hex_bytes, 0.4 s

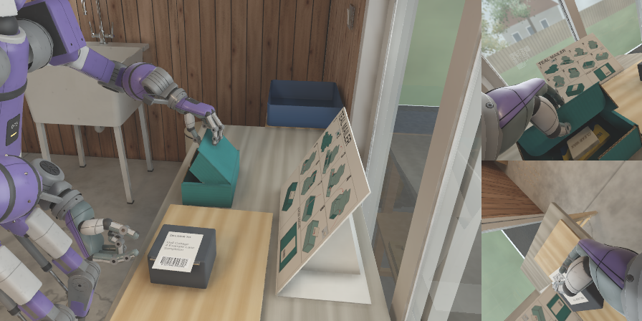R -204 514 628, 99 0 -13, -4 94 -33, 9, tips 15 29 124, 15 64 125, 6 44 75, -10 40 66. L -89 503 1064, 29 93 -24, -90 34 26, 28, tips 15 -25 124, 24 -69 125, 6 -67 124, -10 -42 58. Base. Camera 646, 0 47 88, 100 -1 0

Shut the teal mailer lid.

800800800800800800E6E80080080080080080080080080080080080080F973911BAE8368D4DDE8027F0809800800800800800800800800800800800800
